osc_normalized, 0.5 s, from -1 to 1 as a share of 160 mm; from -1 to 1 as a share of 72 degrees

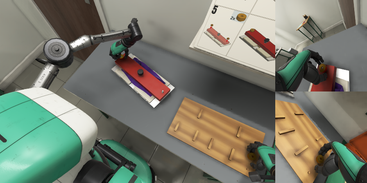R 456 -563 24, 0 0 -100, 94 34 0, 42, tips 15 18 124, 24 75 125, 7 75 125, -10 40 66, -22 40 59. L 613 198 69, -1 0 -100, 42 -91 0, 38, tips 15 -20 124, 24 -73 125, 6 -73 126, -10 -40 67, -22 -39 59. Base. Camera 205 -245 783, 33 31 -89, 52 -85 -10

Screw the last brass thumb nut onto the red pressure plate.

[0.000, 0.000, 0.000, 0.000, 0.000, 0.000, 0.35, 0.000, 0.039, 0.000, 0.000, -0.039, 0.000, 0.000, -0.031, 0.000, 0.000, 0.000, 0.000, 0.000, 0.000, 0.000, 0.000, 0.000, 0.000, 0.000, 0.000, 0.000, 0.43, -0.001, -0.026, 0.000, 0.000, 0.027, -0.003, -0.005, 0.045, -0.002, 0.000, 0.000, 0.000, 0.000, 0.000, 0.000, 0.000, 0.000, 0.000]
